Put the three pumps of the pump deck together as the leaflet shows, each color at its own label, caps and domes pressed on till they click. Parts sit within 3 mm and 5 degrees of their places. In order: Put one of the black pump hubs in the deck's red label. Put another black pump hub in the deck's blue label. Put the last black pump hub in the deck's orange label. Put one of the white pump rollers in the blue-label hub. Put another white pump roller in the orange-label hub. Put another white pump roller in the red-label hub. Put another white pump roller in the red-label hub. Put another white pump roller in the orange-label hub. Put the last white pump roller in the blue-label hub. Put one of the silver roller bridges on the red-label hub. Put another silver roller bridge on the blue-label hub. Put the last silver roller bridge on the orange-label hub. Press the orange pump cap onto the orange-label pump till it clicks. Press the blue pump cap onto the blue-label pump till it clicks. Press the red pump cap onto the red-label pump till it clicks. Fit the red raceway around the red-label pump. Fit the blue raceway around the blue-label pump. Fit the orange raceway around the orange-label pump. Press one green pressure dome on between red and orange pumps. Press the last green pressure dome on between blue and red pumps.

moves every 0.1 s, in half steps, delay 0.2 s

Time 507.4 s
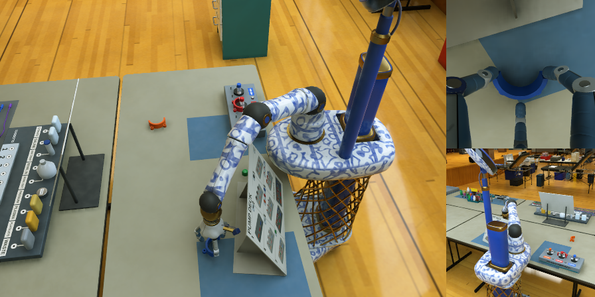C546 R484829449500600500426500433073t500456647i539522647m461522647e523723507

hold
hold
Rm509495500
Rm511494501
Rm511494501
Rm511494500
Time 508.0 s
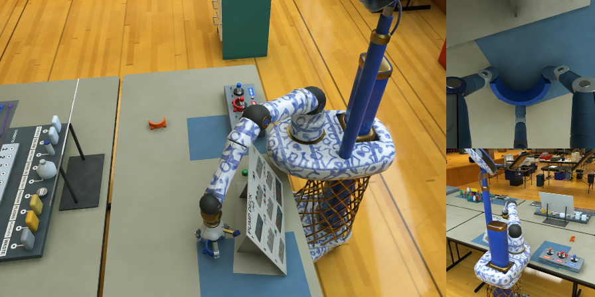C546 R484831449500600500426500433072t500456647i539522647m463521647e523725507

Rm512493499
Rm512492498
Rm512493498
Rt500502500i497502500
Ri497503500m510494497
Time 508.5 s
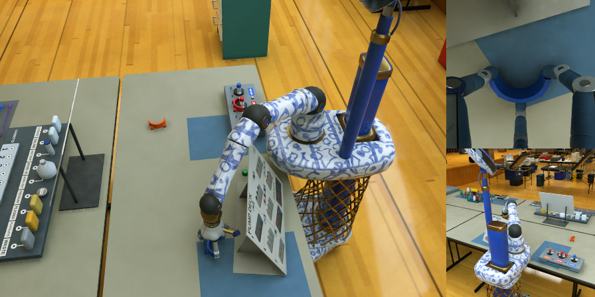C546 R484831449500600500426500433065t500454647i540520647m474515649e523725507

Rm509493497
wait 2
R502478508500498500500
R505456522
R508450560500496500500
R512460599500496500500
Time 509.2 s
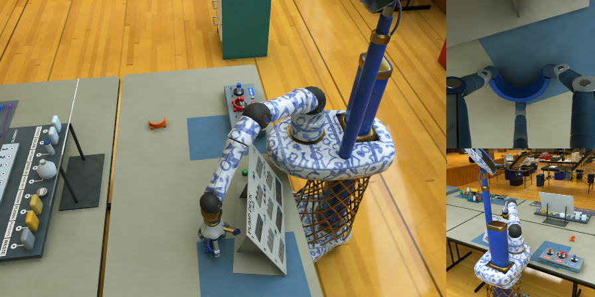C546 R485827451500600500426500433065t500454647i541520647m474515649e523720508

R515472627500494500500
R518480634501494498500
R518482636501494498500
R517482635503494499500
R517482638503492499500
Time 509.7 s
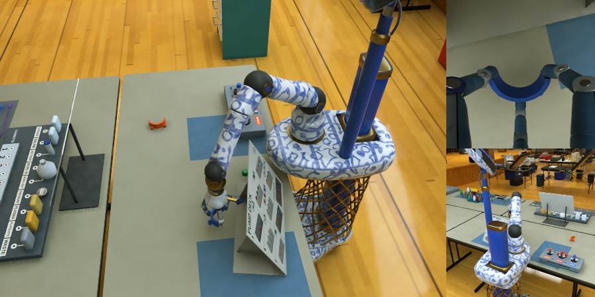C546 R488820478499600499429499430065t500454647i541520647m474515649e524702523

R517484635503492499500
R517484635501492498500
R516484637501492498500
R517484638503492499500
R517484635503492499500
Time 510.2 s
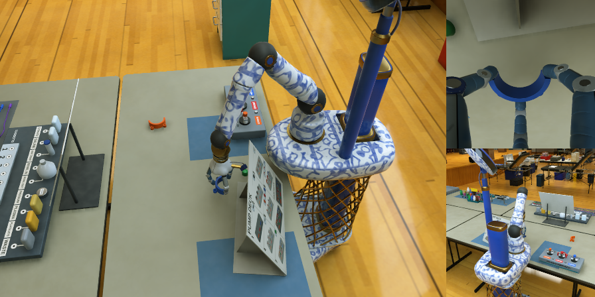C546 R493815518499600499435499424065t500454647i541520647m474515649e530686548

R517482635501490498500
R517482635501490498500
R517484635503492499500
R517484635503492499500
R516484632501492498500
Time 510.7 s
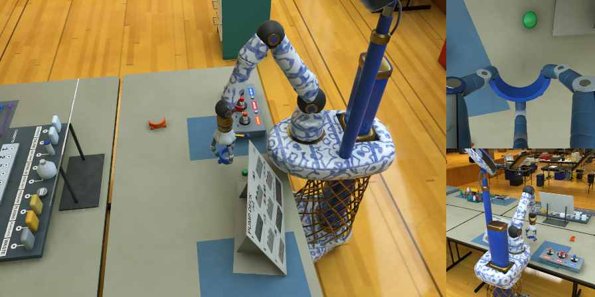C546 R497811553499600499441499419065t500454647i541520647m474515649e538679568

R517482635501492498500e540494567
R517482635503492499500e539496561
R518482636503492499500
R519484635503492499500
R517484635502492501500
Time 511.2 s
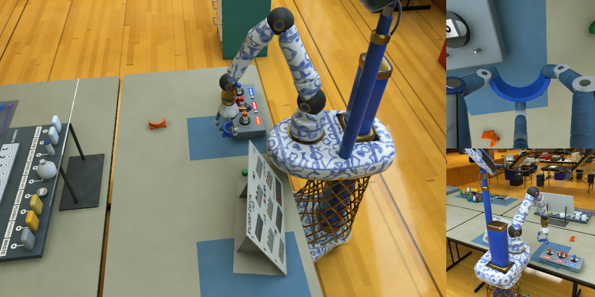C546 R501807585500600499447499415065t500454647i541520647m474515649e547677582

R517482635502492501500
R518482636503492499500
R518484636503492499500
R518484634500494500500
R519482632500494500500
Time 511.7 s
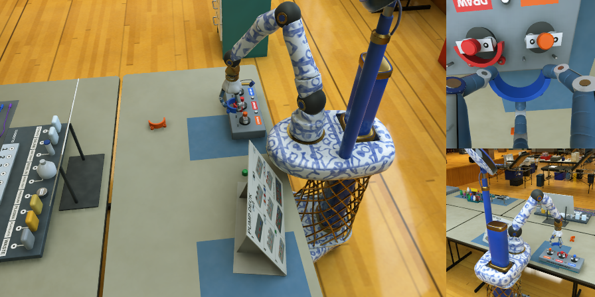C546 R506803621500600500454500411065t500454647i541520647m474515649e555679596

R518484634503494499500
R517496628503494499500
R514508614502496501500
R510528576502498501500
R506540535503498499500
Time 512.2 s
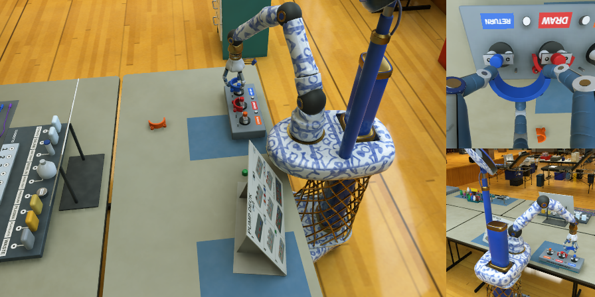C546 R510800655501600499459499409065t500454647i541520647m474515649e559687611

R499532509
hold
R498500499502500501500
hold
hold
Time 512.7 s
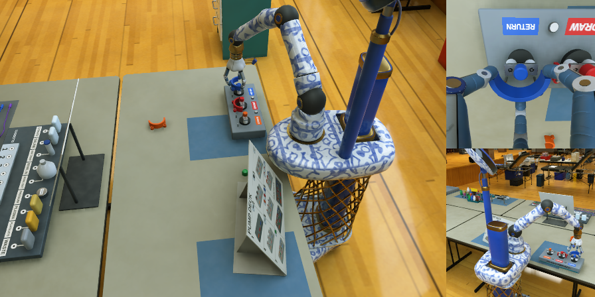C546 R511806663501600499460500408065t500454647i541520647m474515649e558694618

R499502497501504503500
R498506496501506506500
R499516497
R498526499
R500528500
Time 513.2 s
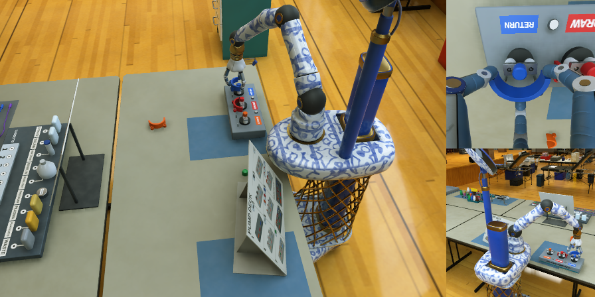C546 R510807662498600500458499409065t500454647i541520647m474515649e558694618

R500526500
R500522500
R500520500
R500522500
R500522500
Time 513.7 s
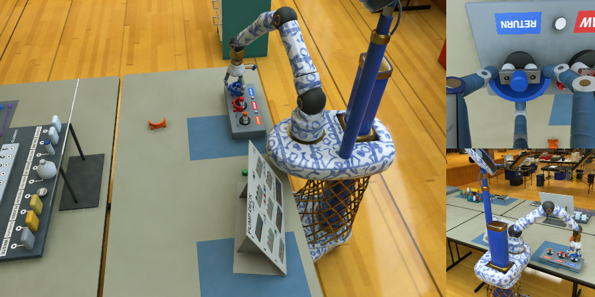C546 R510814662498600500458499409065t500454647i541520647m474515649e557697621

R500512500
hold
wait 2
Rm487508500
Rm486508501
Rm485508500
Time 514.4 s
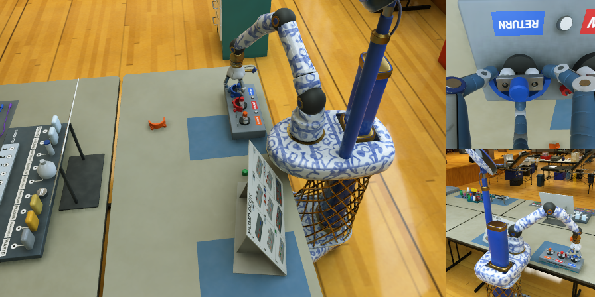C546 R510817662498600500458499409065t500454647i540520647m474515649e556699622

Rm490506500
Rm497502500
Rm501499500
R498500499500502500500
hold
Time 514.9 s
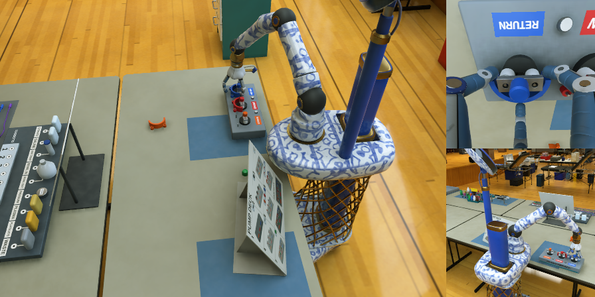C546 R511817662498600500458499409076t500455647i540521647m458524650e556699622

hold
R503498499m501500500
R504492501t500501500i499500500
R503472499t500499500i500499500m499500500
R497452498500502500500t500499500i501499500m499500500
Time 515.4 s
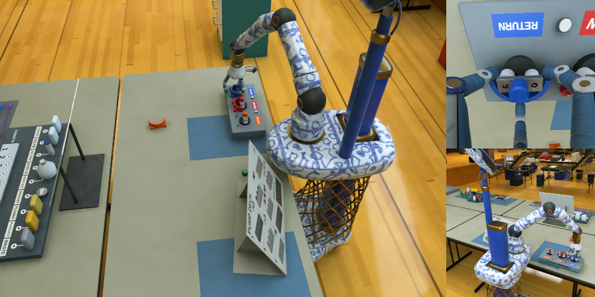C546 R511817662498600500457499410074t500456647i539522647m460523650e556699622

R472432491500506500500
R443428484498508499500i499500500m501500499
R409458474498508499500t500501500i499501500m501500498
R389498465498510499500m501500498
R382522454498512499500m501500498
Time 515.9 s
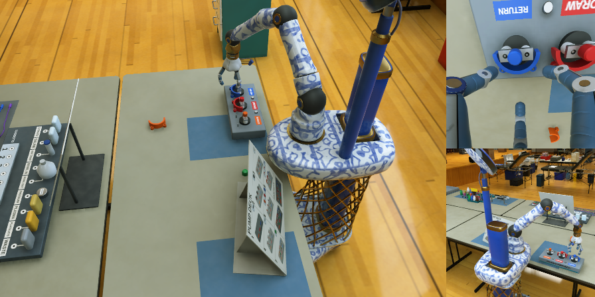C546 R500803659498600500453499412074t500455647i539521647m460522649e553694616

R386528440500512500500e428538489
R394530428500512500500
R404530420500512500500
R406530414500512500500
R407528413500512500500
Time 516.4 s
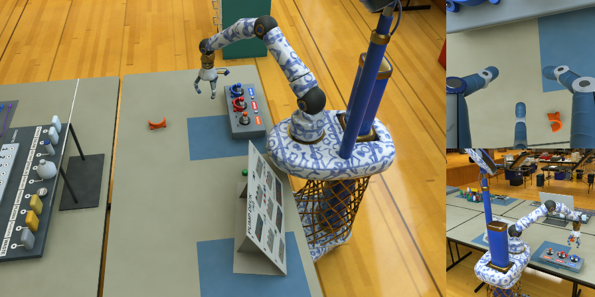C546 R472809643500600500443499418073t500456647i539522647m461522647e534704612

R408528414500512500500
R408528414500512500500
R408530411499512502500
R408530414501510503500
R412528416502508501500
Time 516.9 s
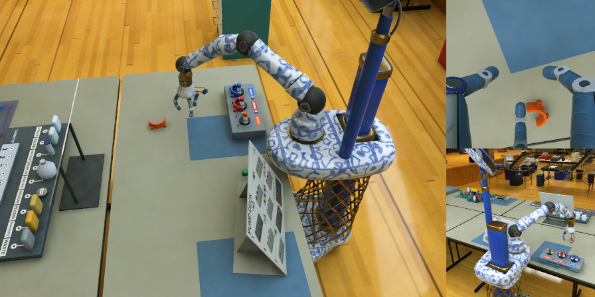C546 R447817620500600499434500425073t500456647i539522647m461522647e516715600

R417526422500508500500
R437520439499506502500
R457514460499504502500
R477506480
hold
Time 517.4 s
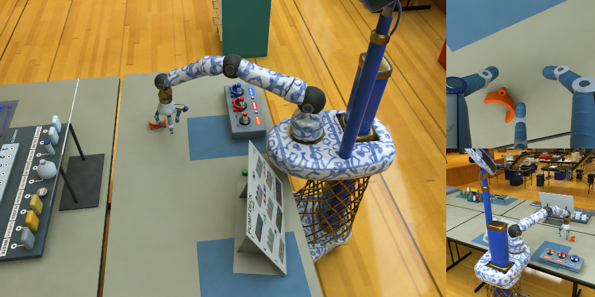C546 R430823602501600500430500429073t500456647i539522647m461522647e505730590

hold
hold
R500500500
hold
B505492500
B513479501
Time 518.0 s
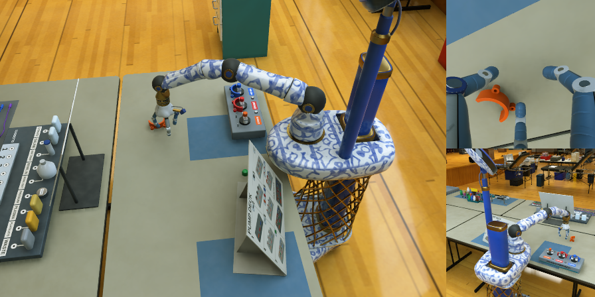C546 R428824601500600500430500429073t500456647i539522647m461522647e503734588

R497502505500500500500 B520466501
B523460501
B523460501
B520466501
R501500498 B513478501
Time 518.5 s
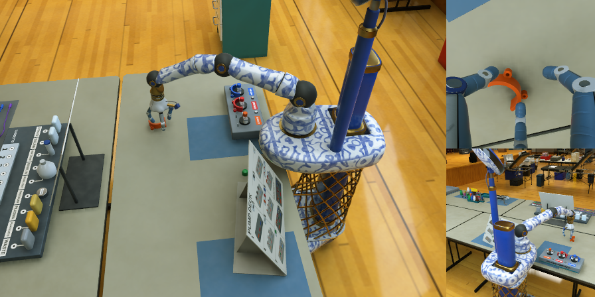C546 R419824612500600500430500429073t500456647i539522647m461522647e495733599

hold
hold
hold
hold
hold
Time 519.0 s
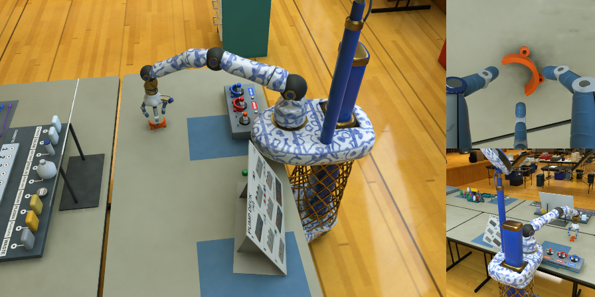C546 R413823620500600500430500429073t500456647i539522647m461522647e488733608

hold
hold
hold
R500512500500498500500
R503524499
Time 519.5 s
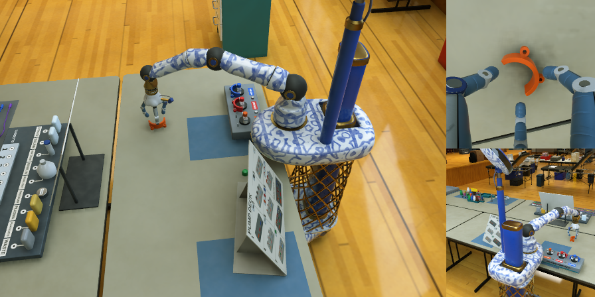C546 R412824620500600500430500429073t500456647i539522647m461522647e488733608

R503528499
R502526501
R500524500
R500518500
R500508500
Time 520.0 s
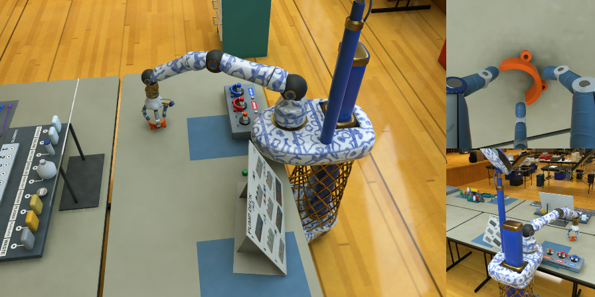C546 R413830620500600500431500428073t500456647i539522647m461522647e487736608

R500502500
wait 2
R500500500i489494501
hold
Ri489494501
Ri488493500
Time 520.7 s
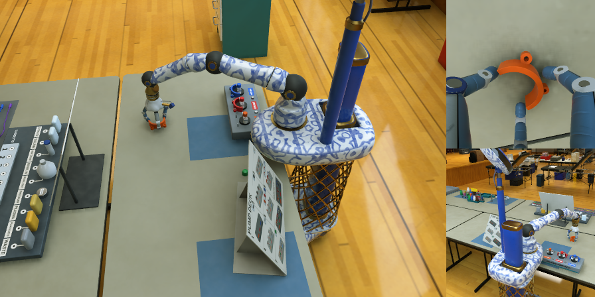C546 R413831620500600500431500428069t500456647i534519647m461522647e487738608

Ri488493499
Ri487493498
Rm502501500
Rm503502500
Rm504503500
